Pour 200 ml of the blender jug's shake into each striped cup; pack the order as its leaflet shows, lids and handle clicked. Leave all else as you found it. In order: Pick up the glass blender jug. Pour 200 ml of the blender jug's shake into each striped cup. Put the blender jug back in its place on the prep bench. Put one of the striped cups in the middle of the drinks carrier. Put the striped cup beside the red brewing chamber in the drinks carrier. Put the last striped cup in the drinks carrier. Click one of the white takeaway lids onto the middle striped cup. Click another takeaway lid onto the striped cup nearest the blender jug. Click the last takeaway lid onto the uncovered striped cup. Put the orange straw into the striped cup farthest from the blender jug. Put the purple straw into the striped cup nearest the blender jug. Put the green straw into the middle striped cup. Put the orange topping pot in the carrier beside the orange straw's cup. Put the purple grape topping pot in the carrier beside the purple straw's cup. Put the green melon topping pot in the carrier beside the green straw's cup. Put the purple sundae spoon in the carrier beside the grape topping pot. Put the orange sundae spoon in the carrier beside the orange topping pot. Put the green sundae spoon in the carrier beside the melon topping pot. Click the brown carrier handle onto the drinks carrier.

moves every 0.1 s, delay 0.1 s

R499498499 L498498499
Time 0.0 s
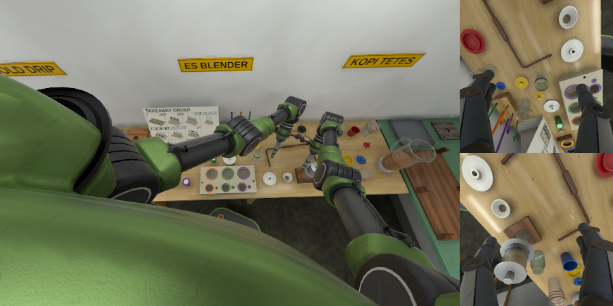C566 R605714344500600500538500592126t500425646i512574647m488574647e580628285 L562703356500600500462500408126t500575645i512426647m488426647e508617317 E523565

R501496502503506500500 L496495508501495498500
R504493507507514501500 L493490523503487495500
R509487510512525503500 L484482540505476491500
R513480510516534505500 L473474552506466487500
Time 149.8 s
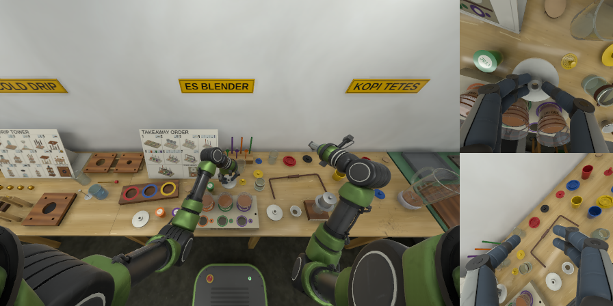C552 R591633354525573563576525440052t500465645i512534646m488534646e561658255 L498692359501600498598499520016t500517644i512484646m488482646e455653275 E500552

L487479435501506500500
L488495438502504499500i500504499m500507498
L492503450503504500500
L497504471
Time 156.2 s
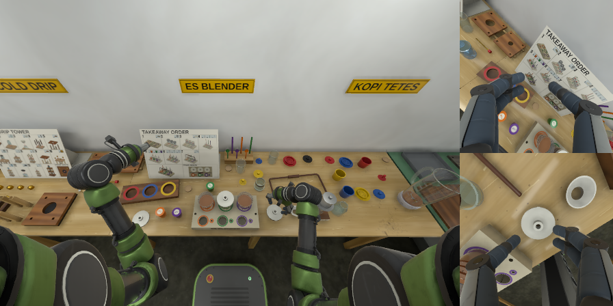C552 R558703328501600500582499443052t500465645i512534646m488534646e553658234 L408633354475573564576474559037t500528645i512473646m488473646e438658255 E500552

hold
hold
R500508498500500501500t500504500i500496500m500496500 Lt500505500i500495500m500495500
R500517497t500505500i500495500m500495500 Lt500507500i500493500m500493500
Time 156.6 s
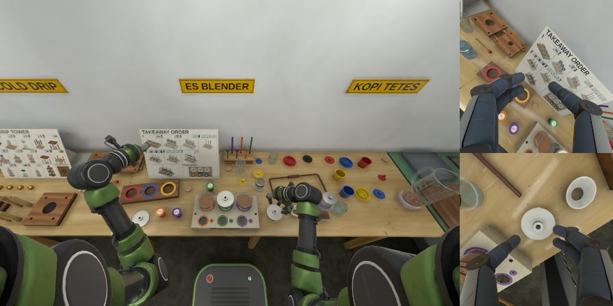C552 R558704328501600500582499443052t500465645i512534646m488534646e553658234 L408633354475573564576474559038t500528645i512473646m488473646e438658255 E500552

R500525496
R501527497t500505500i500495500m500495500 Li500496500
R501526498t500505500i500495500m500495500
R501522499i500495500m500495500
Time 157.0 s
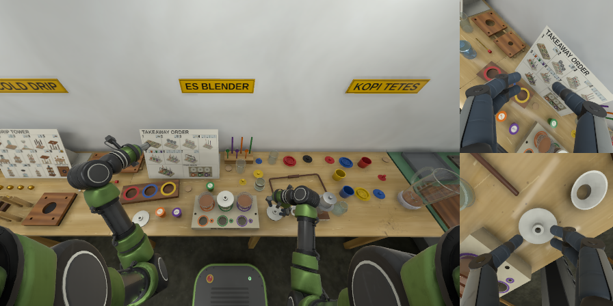C552 R558712327500600500582500443040t500471645i512529646m488528646e553658233 L408633354475573564576474559050t500535645i512467646m488467646e438658255 E500552

R500516499t500505500i500495500m500495500
R500511499t500504500i500495500m500495500
Rt500504500i500495500m500495500
R500502499t500504500i500495500m500495500
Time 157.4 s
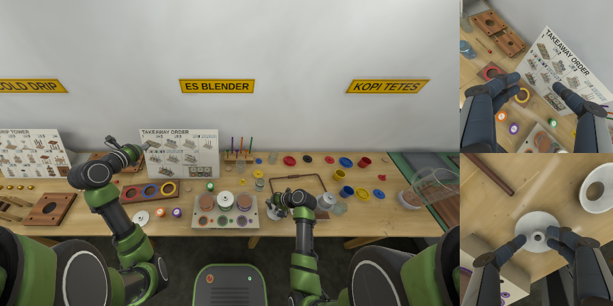C552 R558717327500600500582500443029t500477645i512523646m488523646e553658233 L408633354475573564576474559051t500535645i512466646m488467646e438658255 E500552

Rt500504500i500495500m500495500
Rt500504500i500495500m500495500
Rt500504500i500495500m500495500
Rt500504500i500495500m500495500
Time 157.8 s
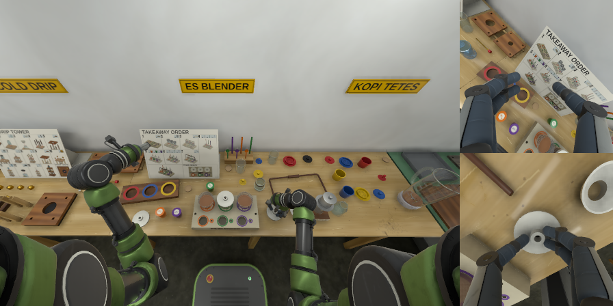C552 R558718327500600500582500443020t500481645i512517646m488518647e553658233 L408633354475573564576474559051t500535645i512466646m488467646e438658255 E500552

Rt500499500i500495500m500501500
Rt500502499i500499499m500498499
Rt500506497i500497498m500496498
R500497499t500509497i500496498m500494498
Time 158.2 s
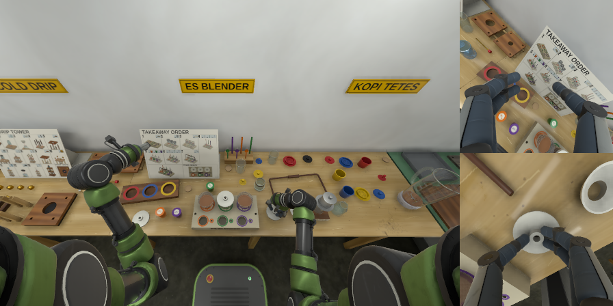C552 R558718327500600500582500443018t500481645i512515647m488517647e553658233 L408633354475573564576474559051t500535645i512466646m488467646e438658255 E500552

R500482499t500506498i500497499m500496499
R500464500
R500444500i500496499m500495499
R498434500
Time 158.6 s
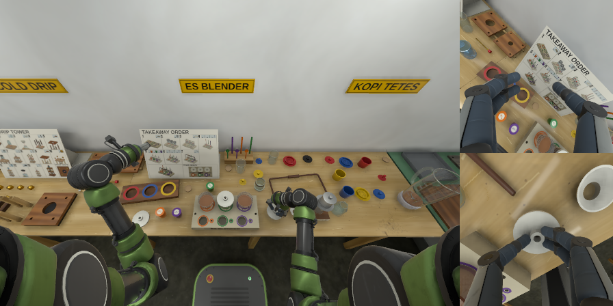C552 R558711327500600500582500443017t500482645i512515646m488517647e553658233 L408633354475573564576474559051t500535645i512466646m488467646e438658255 E500552

R484435503499498500500t500506498m500494498
R467444507499495500500i500495498
R446462510499493500500t500507498i500494498m500493498
R433479511500491501500
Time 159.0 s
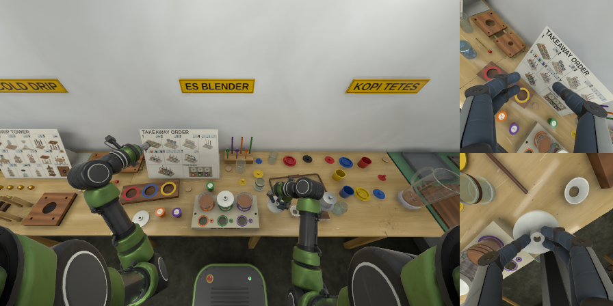C552 R551689329500600500584500446016t500482645i512515646m488516647e554659239 L408633354475573564576474559051t500535645i512466646m488467646e438658255 E500552

R426492511500491501500
R428497511500491501500
R439499510500493501500
R454500508500494501500
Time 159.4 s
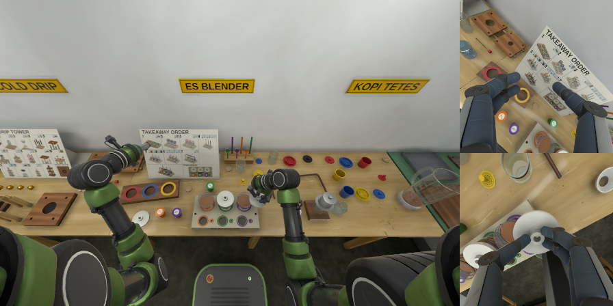C552 R527686333501600500589499455016t500482645i512515646m488516647e555659246 L408633354475573563576474559051t500535645i512466646m488467646e438658255 E500552

R473501505
hold
hold
hold
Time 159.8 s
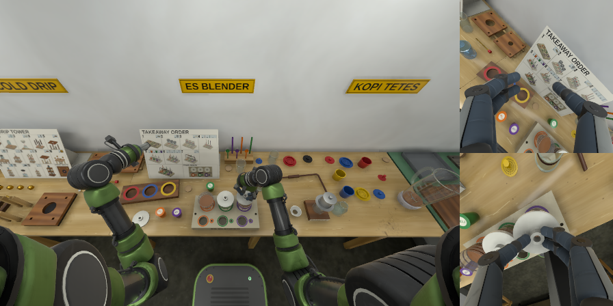C552 R517686335500600499591500458016t500482645i512515646m488516647e554659249 L408633354475573563576474559051t500535645i512466646m488467646e438658255 E500552

hold
hold
hold
hold
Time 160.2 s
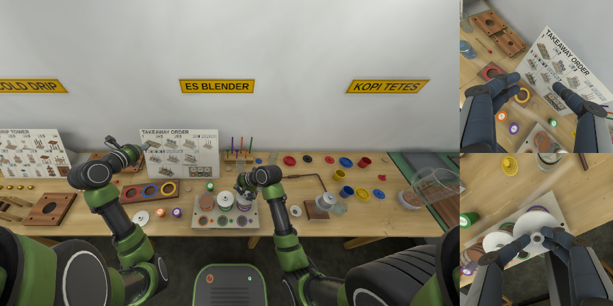C552 R517686335500600499591500458016t500482645i512515646m488516647e554659249 L408633354475573564576474559051t500535645i512466646m488467646e438658255 E500552

hold
L502499499
hold
hold
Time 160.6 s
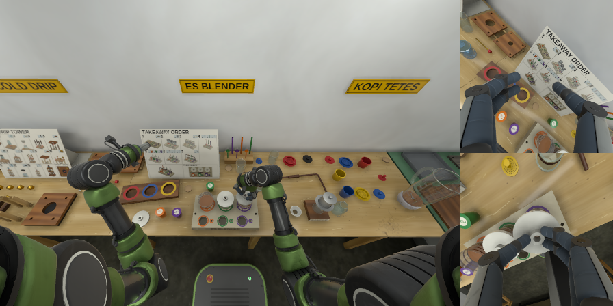C552 R517686335500600499591500458016t500482645i512515646m488516647e554659249 L408633354475573564576474559051t500535645i512466646m488467646e438658255 E500552

hold
hold
R502503498
R503507498501500500500
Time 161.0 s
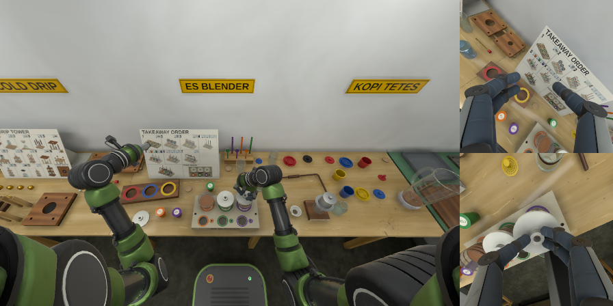C552 R517686335500600500591500458016t500482645i512515646m488516647e554659248 L409633354475573564576474559051t500535645i512466646m488467646e438658255 E500552

R503510498
R502510499
R501508499
R500507499
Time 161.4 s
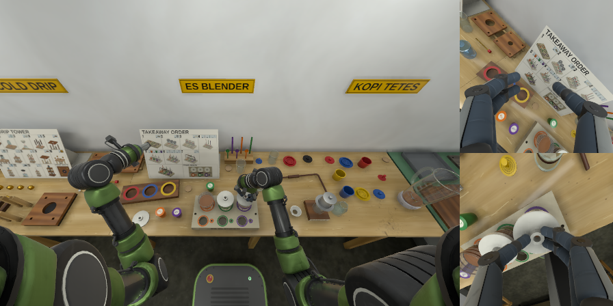C552 R518690335500600500591500458016t500482645i512515646m488516647e554659247 L409633354475573564576474559051t500535645i512466646m488467646e438658255 E500552

R500506499
R500506499
R500506499
R500506499
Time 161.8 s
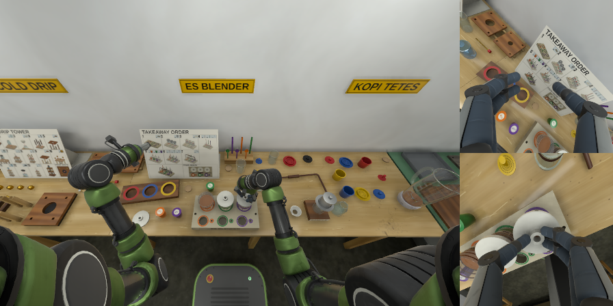C552 R518692335500600500591500459016t500482645i512515646m488516647e554659246 L409633354475573564576474559051t500535645i512466646m488467646e438658255 E500552

R501506499
R501508499
R501510499
R501511499
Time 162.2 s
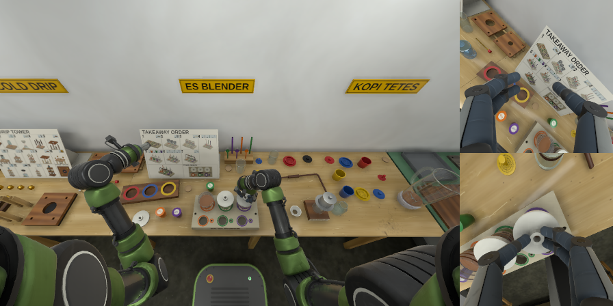C552 R518693335500600501591501459016t500482645i512515646m488516646e554659247 L409633354475573564576474559051t500535645i512466646m488467646e438658255 E500552

R501511499
hold
hold
R501505499t500506498i500496499m500495499 L496515493496497498500
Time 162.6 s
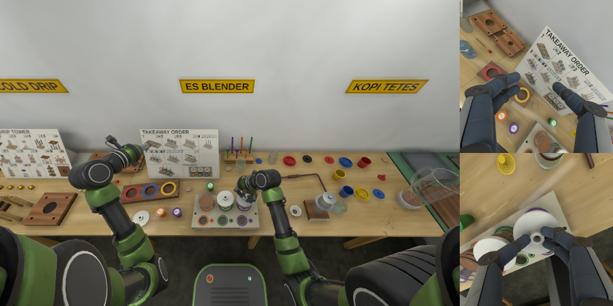C552 R518693336500600501591501458016t500482645i512515646m488516646e554659247 L409633354475573564576474559051t500535645i512466646m488467646e438658256 E500552

R501499499500500500500t500502500i500499500m500498500 L490531486492493495500
R501498499t500499500i500501500m500501500 L484549477487489491500
R501494499t500498500i500502500m500502500 L481557472485487489500
R503481499502500500500t500497500i500503500m500504500 L480563468484485488500
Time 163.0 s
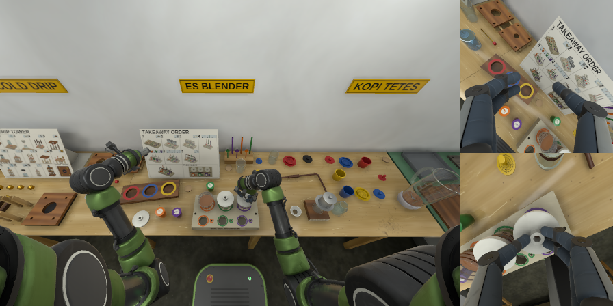C552 R518692335500600500591500459018t500481645i512516646m488517646e554659246 L405644348476581554569476568051t500535645i512466646m488467646e441659248 E500552

R509465501503501500500t500496500i500504500m500504500 L479565466484485487500
R525453505508503499500t500494500i500508500m500506500 L479566467483485487500
R542450509512505497500 L478566467483485488500
R556451512516507496500m500504500 L479566468483485488500
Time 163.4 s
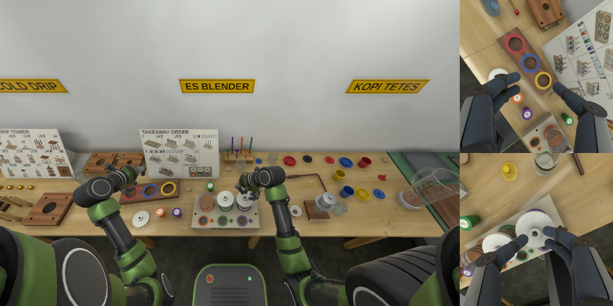C552 R523681336500600506590503457028t500476645i512521646m488522646e555659247 L398667337482593533553481583051t500535645i512466646m488466646e445659243 E500552

R563453513518508496500 L479565468483485488500
R566454514519508496500t500499501 L479564468484486488500
R566455515519508495500 L480561470484487489500
R566456515519508495500 L483551475487489491500
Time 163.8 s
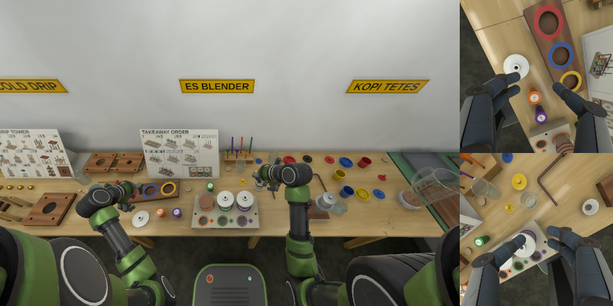C552 R544665341505596527586509450034t500474645i512524646m488525646e555659245 L390690326492599512535492593051t500535645i512466646m488466646e445659242 E500552

R566456515519509495500 L488538481490491493500
R566456515519509495500 L493522489
R566456515519509495500
R565456515518508495500
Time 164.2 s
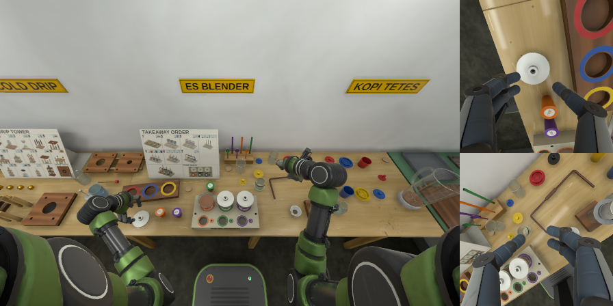C552 R567649347514588546581516444034t500474646i512525646m488525646e557659249 L386703320500600500526500597051t500535645i512466646m488466646e444659244 E500552

R561458514518508495500
R551465511515506496500
R538474508511505497500 L500499499
R522485504507503498500
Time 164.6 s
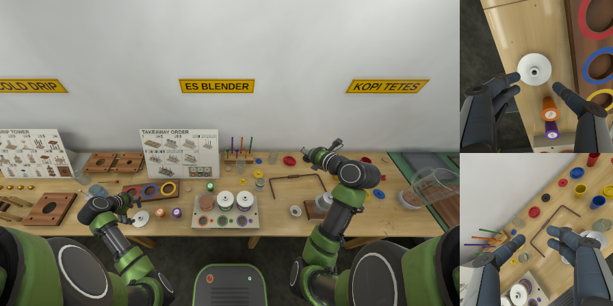C552 R587635353522576561578524442034t500474646i512525646m488525646e561658255 L386703319500600500526500597051t500535645i512466646m488466646e444659244 E500552

R510493501
hold
hold
hold
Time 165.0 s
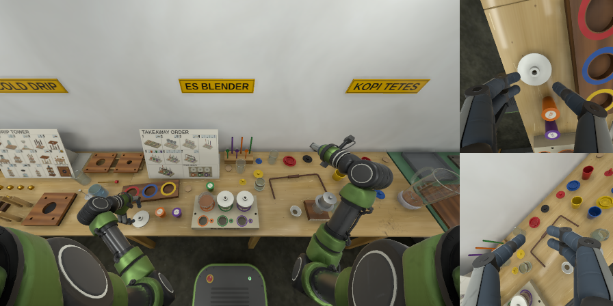C552 R591633354524573564577526441034t500474646i512525646m488525646e562658255 L386703319500600500526500597051t500535645i512466646m488466646e444659244 E500552

Rt500496500i500504501m500504501 L500508499t500496500i500504500m500504500
L500517499499500499500t500495500i500505500
L500525498m500505500
Ri500502500 L500528499t500495500i500505500m500505500
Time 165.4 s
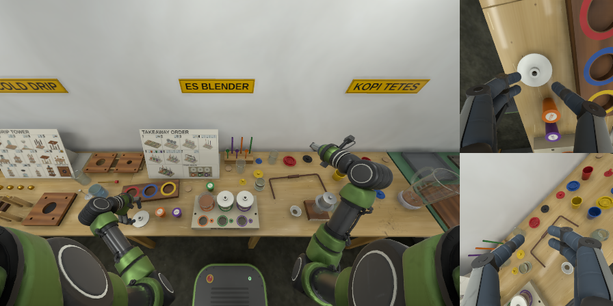C552 R591633354525573564577525441040t500471646i512527647m488528647e561658255 L386707319500600500526500597045t500531645i512470646m488469646e444659244 E500552

L500526499t500495500i500505500m500505500
L500523499t500495500i500505500m500505500
L500516499t500495500i500505500m500504500
L501511499t500495500i500505500m500504500
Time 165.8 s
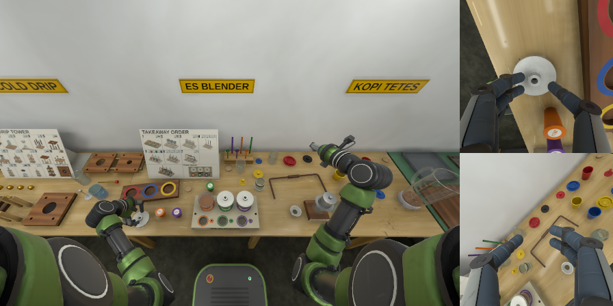C552 R591633354525573564577525441042t500470646i512529647m488529647e561658255 L386716319501600499526501597034t500526645i512475646m488475646e444659243 E500552

L500505499t500496500i500505500m500504500
Lt500496500i500505500m500504500
L500500499t500496500i500505500m500504500
Lt500496500i500505500m500504500
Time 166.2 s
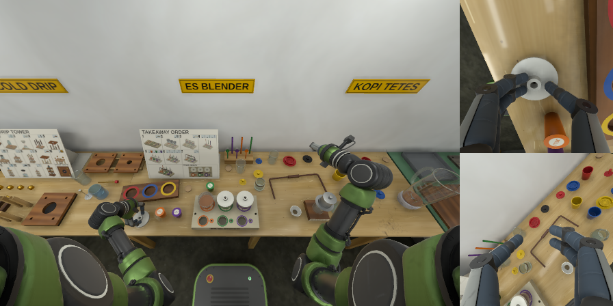C552 R591633354525573564577525441042t500470646i512529647m488529647e561658255 L386718319500600499526501597024t500521645i512480646m488479646e444659243 E500552

Lt500496500i500505500m500504500
Lt500496500i500499500m500504500
Lt500501500i500499500m500504500
Lt500499500i500502500m500500501
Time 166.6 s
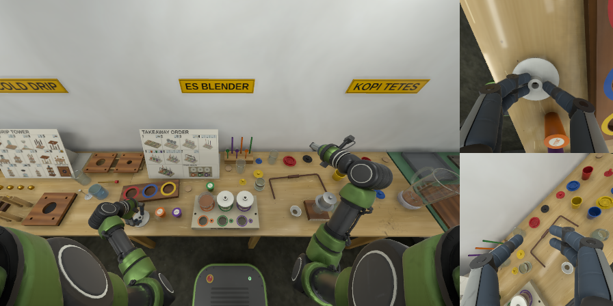C552 R591633354525573564577525441042t500470646i512529647m488529647e561658255 L386718319500600499526501597018t500518646i512482647m488483647e444659243 E500552

Lt500496499i500505499m500502499
L500497499t500493498i500507498m500504498
L501481500t500492497m500505498
L504463501501501500500
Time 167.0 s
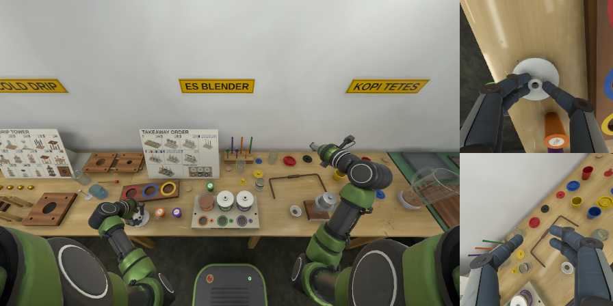C552 R591633354525573564577525441042t500470646i512529647m488529647e561658255 L386717319500600499526501597017t500517645i512483647m488484646e444659243 E500552

L520449504501506500500i500506498m500505498
L539447506500511500500i500507498
L558453510500517500500t500492498i500508498m500506498
L569461513500520500500t500492497
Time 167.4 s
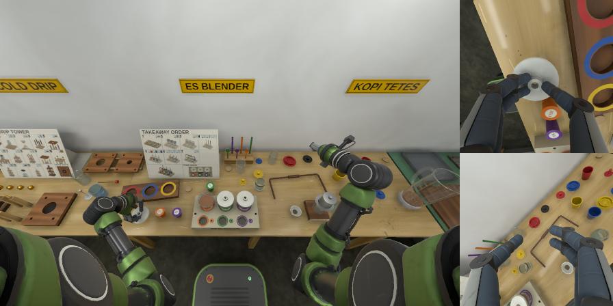C552 R591633354525573564577525441042t500470646i512529647m488529647e562658255 L394701321500600500533500594016t500517645i512483647m488484646e446659241 E500552

L576469517500523499500
L578475521500524499500
L579481522500525499500
L580485522500525499500
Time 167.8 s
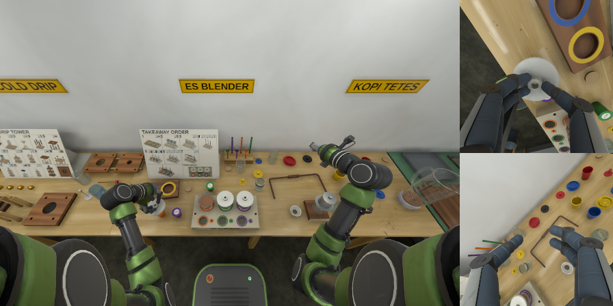C552 R591633354525573564577525441042t500470646i512529647m488529647e561658255 L419690327499600500557501582016t500516645i512483647m488484646e446659239 E500552

L581489519500525499500
L582492516500524499500
L582495511500523499500
L580497506500522499500
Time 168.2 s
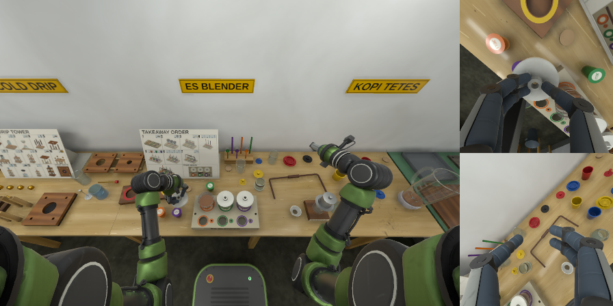C552 R591633354525573564577525441042t500470646i512529647m488529647e561658255 L447687334499600499578501563016t500516645i512483647m488484646e444659243 E500552

L567498503500519498500
L551499500500515498500
L530499499
hold
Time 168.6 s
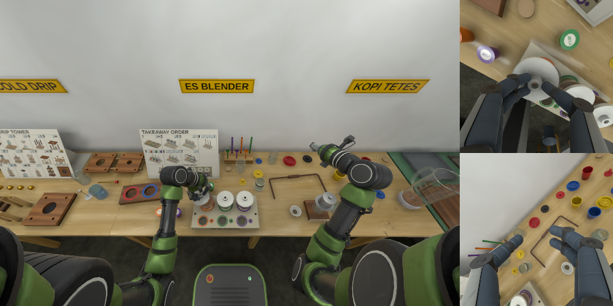C552 R591633354525573564577525441042t500470646i512529647m488529647e561658255 L469686335499600499590501544016t500516645i512483647m488484646e445659247 E500552

hold
hold
hold
hold
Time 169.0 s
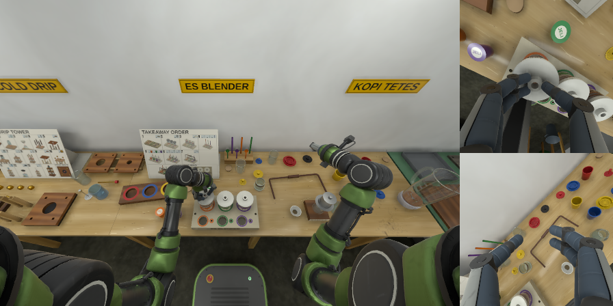C552 R591633354525573564577526441042t500470646i512529647m488529647e561658255 L471686335500600499590500543016t500516645i512483647m488484646e445659247 E500552

hold
hold
hold
L499500499
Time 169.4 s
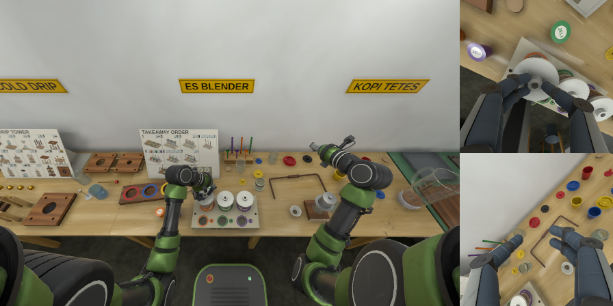C552 R591633354525573564577526441042t500470646i512529647m488529647e561658255 L471686335500600499590500543016t500516645i512483647m488484646e445659247 E500552

hold
hold
L499504499501501500500
L498508499
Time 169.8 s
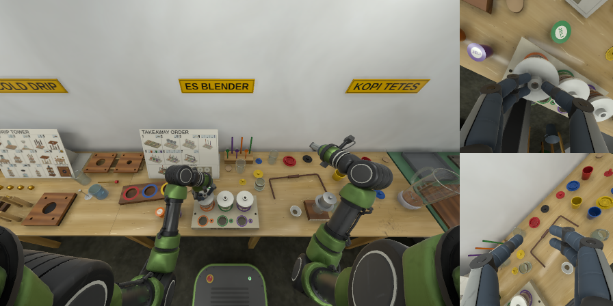C552 R591633354525573564577526441042t500470646i512529647m488529647e561658255 L471686335500600499590500543016t500516645i512483647m488484646e445659247 E500552

L498511499
L499510499t500493498i500509497
L500508499
L500507499
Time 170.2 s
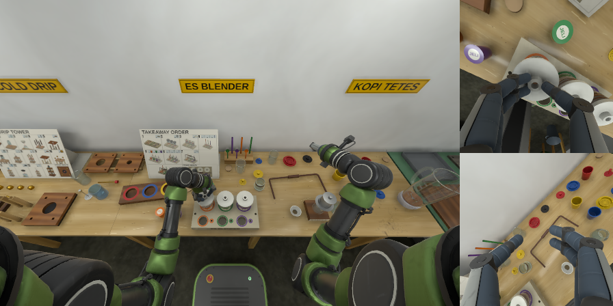C552 R591633354525573564577526441042t500470646i512529647m488529647e561658255 L470690335500600500591500542016t500517645i512483647m488484646e445659245 E500552

L499506499
L499506499
L499506499
L500506499
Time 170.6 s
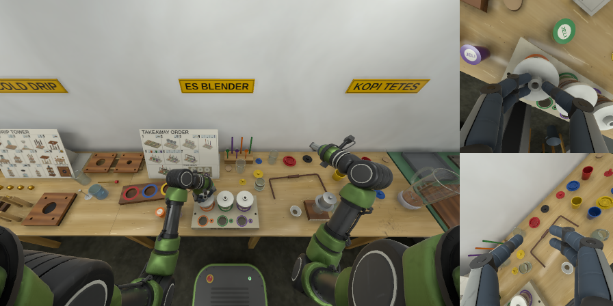C552 R591633354525573564577526441042t500470646i512529647m488529647e561658255 L470692335500600500591500542016t500517645i512484647m488484646e444659244 E500552

L500507499
L500509499
L499511499
L499512499
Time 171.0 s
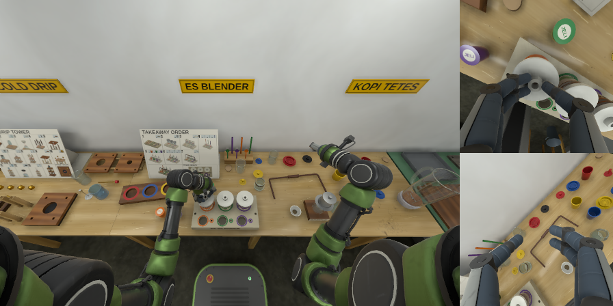C552 R591633354525573564577526441042t500470646i512529647m488529647e561658256 L470693336500600501591500542016t500517645i512483646m488484646e444659245 E500552

L499512499
R499500501
hold
hold
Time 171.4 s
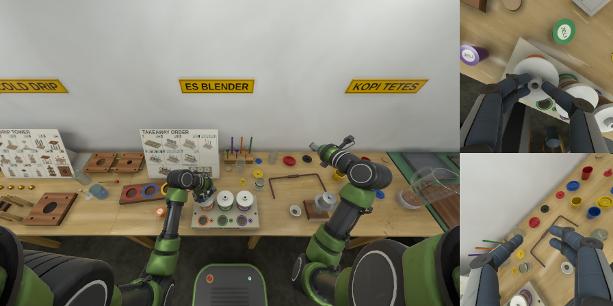C552 R591633354525573564577526441042t500470646i512529647m488529647e561658256 L470693336500600501591499543016t500517645i512483646m488484646e444659246 E500552

R486509510503497498500 L499506499500500500500t500496499i500504499m500503499
R472519520507494495500 L499500499t500500501i500501500m500501500
R457530530511490492500 L499499499t500502500i500499500m500498500
R449534535514488491500 L499496500t500503500i500497500m500497500
